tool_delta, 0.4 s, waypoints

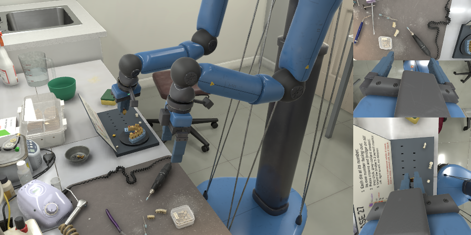R -206 623 1068, -24 91 35, 83 0 55, 13. L -17 552 725, -17 98 -5, -27 0 96, 94. Base. Camera 716, 0 53 85, 100 1 0

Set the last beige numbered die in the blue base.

R470482480531500433495 L500500500500500500500 B500500500
